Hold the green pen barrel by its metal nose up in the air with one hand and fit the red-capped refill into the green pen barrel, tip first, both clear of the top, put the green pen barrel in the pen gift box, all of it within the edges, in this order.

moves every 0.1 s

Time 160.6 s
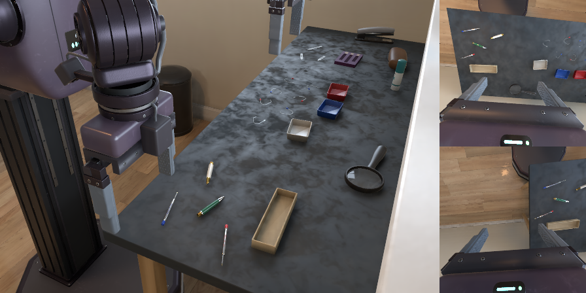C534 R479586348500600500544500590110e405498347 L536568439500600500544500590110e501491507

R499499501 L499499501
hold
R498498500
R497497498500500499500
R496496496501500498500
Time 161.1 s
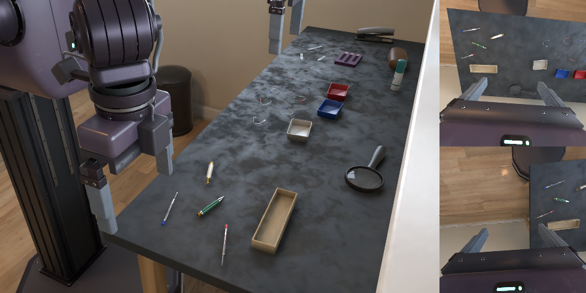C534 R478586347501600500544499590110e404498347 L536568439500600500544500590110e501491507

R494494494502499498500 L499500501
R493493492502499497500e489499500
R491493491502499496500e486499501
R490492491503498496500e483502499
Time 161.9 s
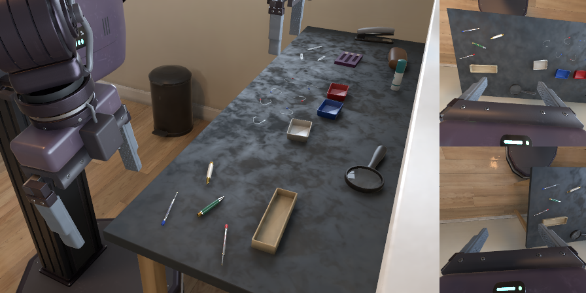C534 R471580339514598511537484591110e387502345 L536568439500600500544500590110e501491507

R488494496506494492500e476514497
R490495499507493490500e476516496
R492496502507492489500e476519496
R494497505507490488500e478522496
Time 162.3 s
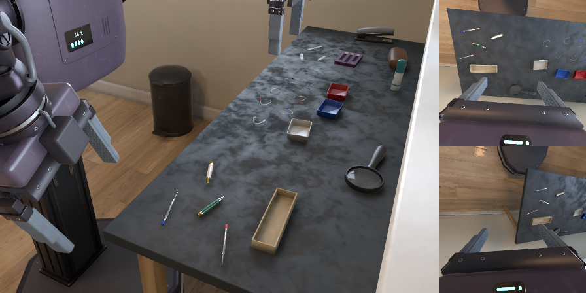C534 R467578338528593524522469592110e375510344 L536568439500600500544500590110e501491507

R496498508507489487500e481525495
R499498512507487486500e484527494
R503498516507485485500e488529493
R506497521508484483500
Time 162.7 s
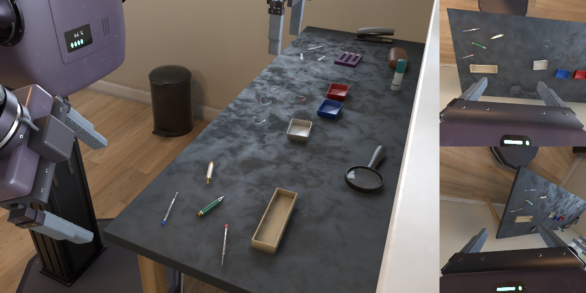C534 R467577343541581542494457590110e367522342 L536568439500600500544500590110e501491507

R509496525507483482500e495534492
R511496527506482482500e501533491
R515502527506484483500e508536489
R521513524506488487500e518541486
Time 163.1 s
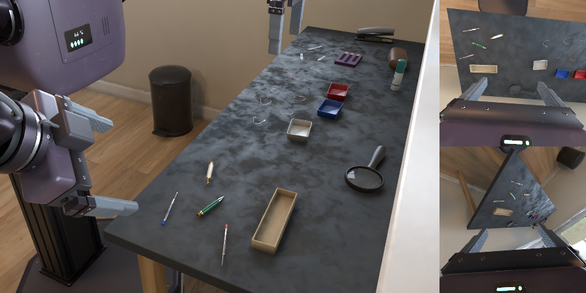C534 R474578354547564560461454580110e366537338 L536568439500600500544500590110e501491507

R528522525505490491500e529543484
R530527530504489494500e537541485
R531525537501488495500e542533487
R531522543498486496500e548525490
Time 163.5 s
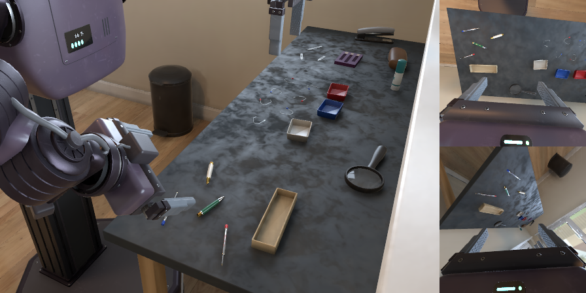C534 R487589368541558571443455569110e381554332 L536568439500600500544500590110e501491507

R528522546496485497500e552518492
R525521547493483498500e554508496
R521520545491483498500e555501498
R517520542488483498500e553496502
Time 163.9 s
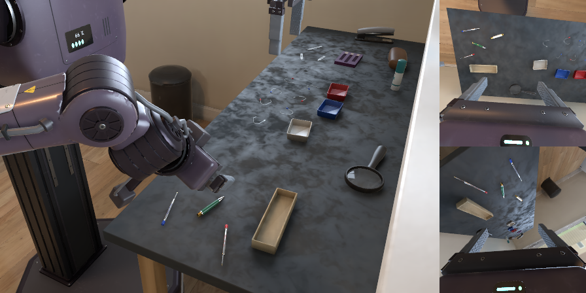C534 R498599388524565573425464556110e404558330 L536568439500600500544500590110e501491507

R512520538486482498500e552489505
R509519531484482498500e550483508
R507519524483484498500e545480510
R505519517482485498500e541478512
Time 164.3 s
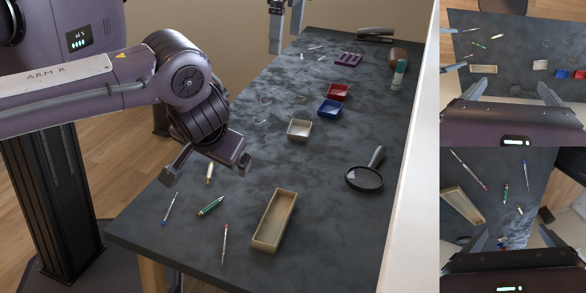C534 R502608400508580559411478541110e424551333 L536568439500600500544500590110e501491507

R504518509481485498500e538476514
R504515503481486498500e534475516
R504513497481488498500e529474517
R504510492482489499500e526474518
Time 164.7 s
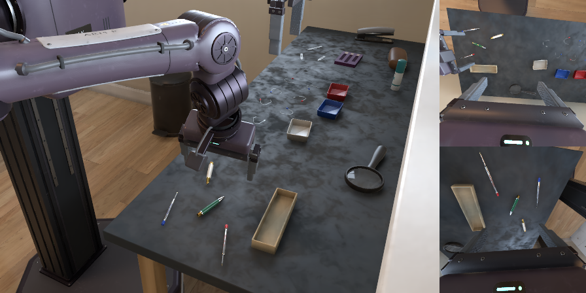C534 R505615400500594535404491526110e439540339 L536568439500600500544500590110e501491507

R504508488483490499500e522476518
R504505486484491498500e518479517
R504503486485493498500e515482516
R503501486487494499500e512484514
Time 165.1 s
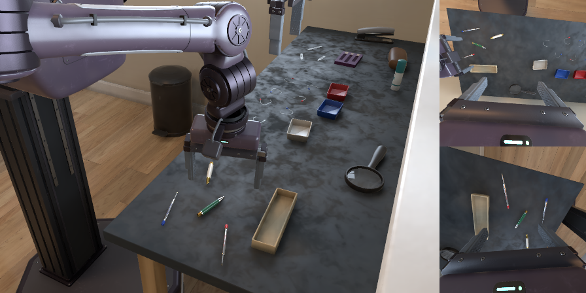C534 R507617394499599512401497515110e446531346 L536568439500600500544500590110e501491507

R503500487489495499500e510486513
R503499489492497499500e507488510
R502498492494498499500
R500498496
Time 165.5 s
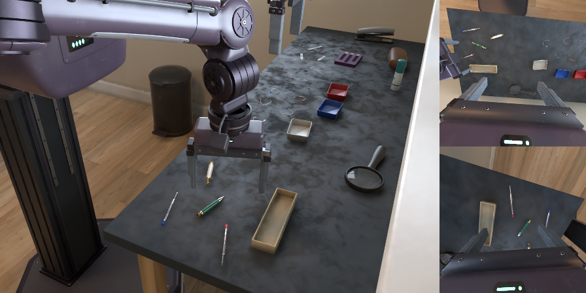C534 R508617390500600501401500511110e449525351 L536568439500600500544500590110e501491507

R499499499498499500500
hold
R499500500500500500500
hold
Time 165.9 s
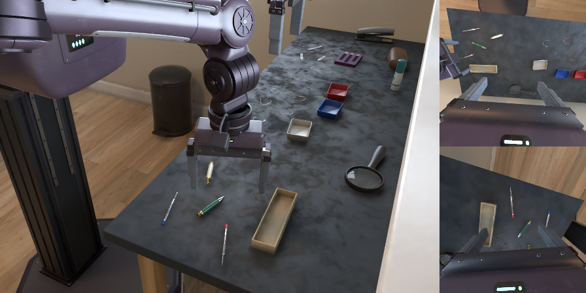C534 R508617389500600500401500510110e449525351 L536568439500600500544500590110e501491507

hold
R499499501
hold
R498498502
hold
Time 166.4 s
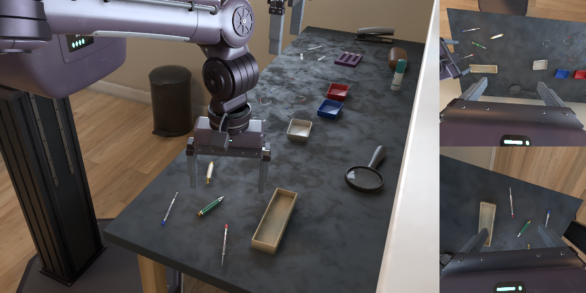C534 R508617390500600500401500510110e449525351 L536568439500600500544500590110e501491507

hold
hold
R499499500500500500460 L498499500500502500460
R499499500500500500460 L497499500500506500460
R499499500500500500460 L493500498500515500460
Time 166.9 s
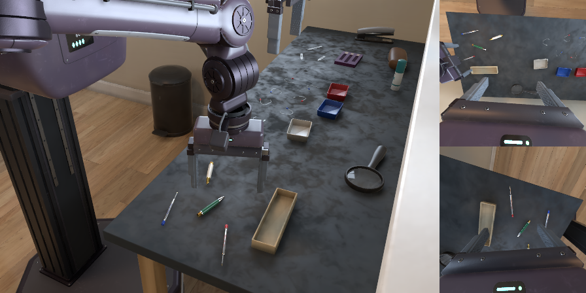C534 R508617390500600500401500510099e449525351 L535568439500600500551500586099e500491507

R499500500500500500460 L489501496500524500460
R499502500500500500460e501498502 L486504494500533500460
R499505501500500500460e502498503 L484510493500539500460
R499512501500500500460e504504502 L483522492500542500460
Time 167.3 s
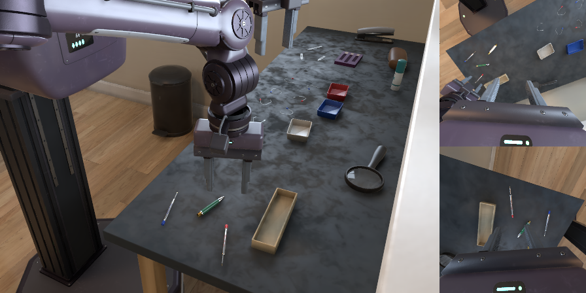C534 R508618390500600500400500510043e449524352 L529572436500600500587500549050e499490507

R499519500e505509501 L483535492499542500471e512510495
R499525500 L484546492499542500500e517516493
R500528501 L484552493500542500500e516515487
R499525501 L484554493500542500500e516517483
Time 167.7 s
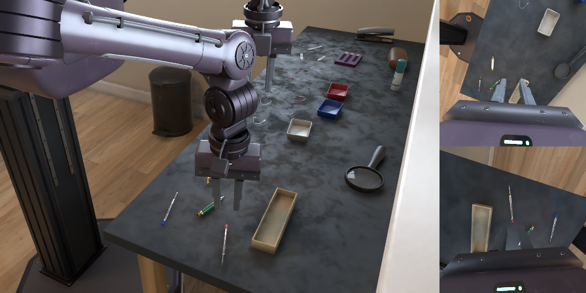C534 R508630390499600500401499510024e452529352 L522593433500600501599500486028e504494503

R499518500500500499500 L483554492499542500500e519523482
R498511500 L484553493499538499500e518525480
R499505500 L487552495499532499500e519529480
L491547497500522500500e519532483
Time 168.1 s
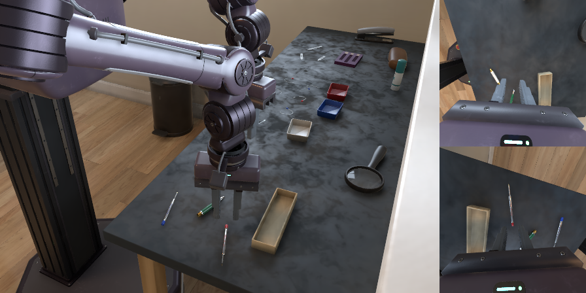C534 R508634390500600500401500510024e453532352 L516616430500600500578500437028e512505495

L494541498500512500500e517532488
L497527499499505500500e511524492
L499514501e505512496
L499505501e502506498
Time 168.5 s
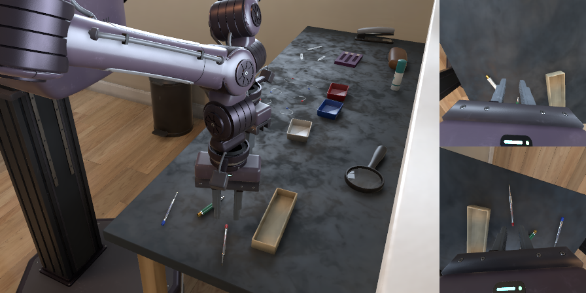C534 R508634390500600500401500510024e453532352 L516627429500600500573500432028e517515492

hold
R499499501
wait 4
L499499501
hold
hold
R499501500
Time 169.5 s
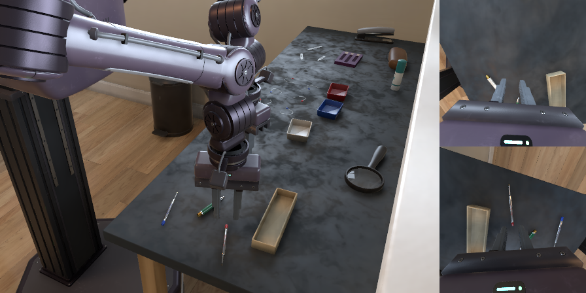C534 R508634390500600500401500510024e453533352 L516627429500600500573500432028e517515492

R499503500
R499508500
R499513500
R499514500
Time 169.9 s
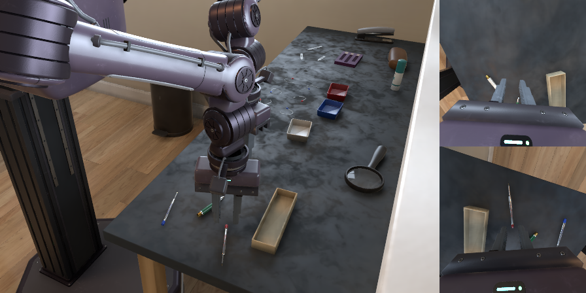C534 R508638390500600500401500510024e453535352 L516627429500600500573500432028e517515492

R499512500
R499507500
R499503501
hold
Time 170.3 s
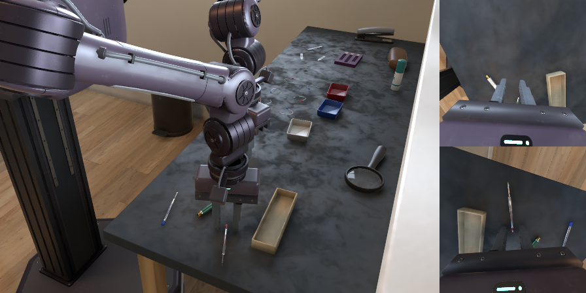C534 R508642390500600500401500510024e454537352 L516627429500600500573500432028e517515492

hold
R499499500500500500482
hold
hold
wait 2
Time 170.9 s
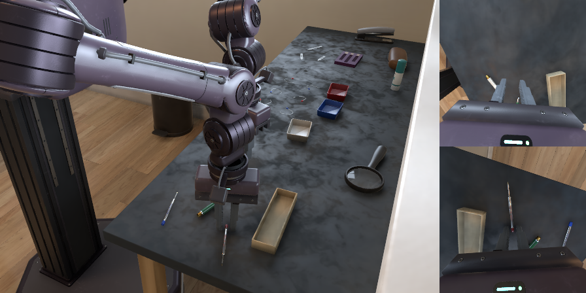C534 R508642390500600500401500510007e454537352 L516627429500600500573500432028e517515492

hold
R499500500500500500497
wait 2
R499499501500500500507
hold
R499498501
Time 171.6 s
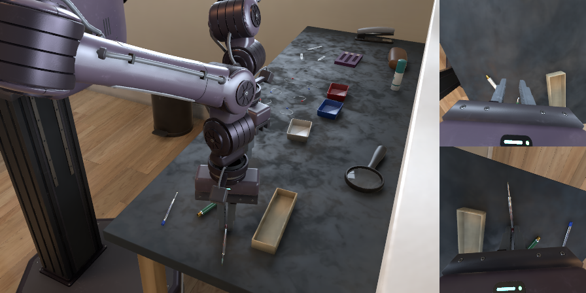C534 R508642390500600500401500510005e454537352 L516627429500600500573500432028e517515492

R499494500
R499486499500499500500
R498479498500497501500
R493472493500491503500
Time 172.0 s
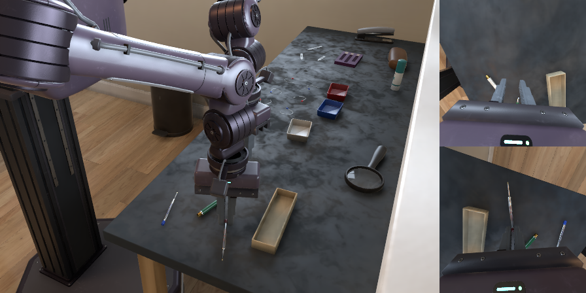C534 R508636389499600500400499508005e453534352 L516627429500600500573500432028e517515492

R489466486500484505500e492475500
R483464477499476508500
R479465471498469511500
R477470468496465512500
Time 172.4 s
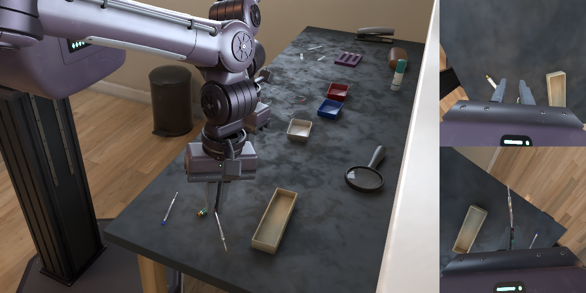C534 R501621380488599497404488473005e448522351 L516627429500600500573500432028e517515492

R476476467494464512500e497467516
R476484467493464511500e498468518
R477491468492463510500
R479497472490463508500
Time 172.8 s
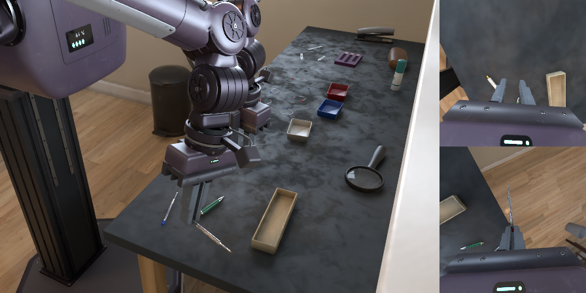C534 R491614365479595478436469430005e446510357 L516627429500600500573500432028e517515492

R483499477489464507500
R489499486489464505500 L499499499
R495499494488464504500 L498499497
R498499498487464502500 L494499492
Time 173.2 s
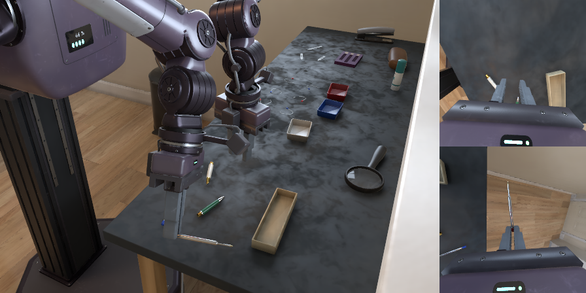C534 R486614358491588453484452414005e445505361 L515627428500600500573500432028e517515491

R499499501488464500500 L491500485
R499499501488464498500 L488502478
R499500500488464497500 L485504473
R499500500490467496500e492503489 L485507472
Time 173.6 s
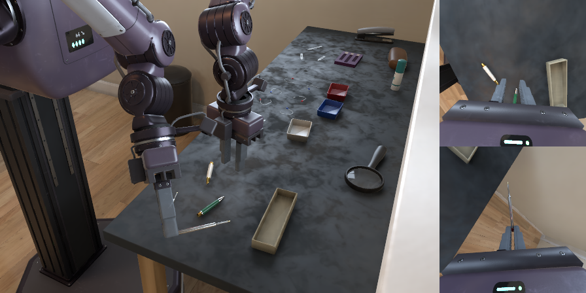C534 R486614358523577440529436429005e445501364 L511628419500600500573500432028e516517483

R499499501492472495500e486513473 L486511474
R499500501495480496500e486515473 L489512479
R500500500497489497500e490511481 L492510486
R500499501498495499500e494508488 L496506494
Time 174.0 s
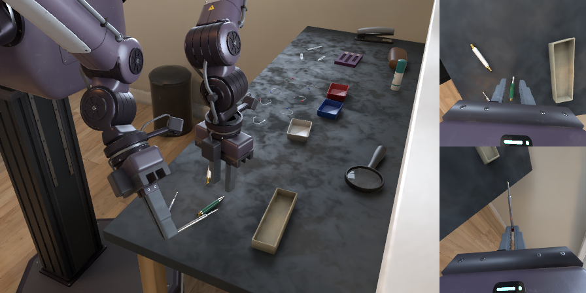C534 R486614357545570445545429446005e439506355 L506633410500600500573500432028e514522473

L498504499
Re498505495
hold
L500499501
